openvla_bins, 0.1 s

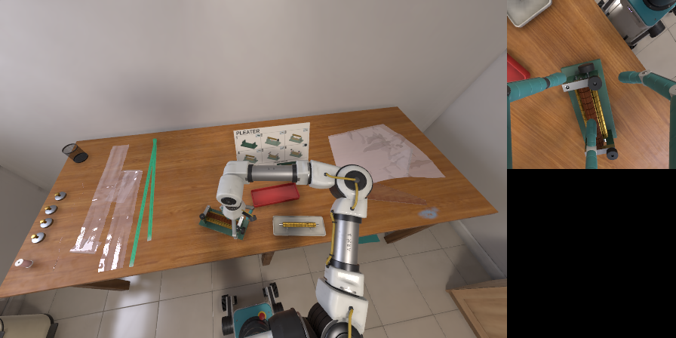R -69 235 820, 1 58 82, -88 39 -26, 83, tips 0 -46 200, 42 24 200, -42 24 200. Camera 1762, 0 -58 -82

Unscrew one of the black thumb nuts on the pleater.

128 129 130 128 128 128 91 128 131 128 125 126 128 131 126 128
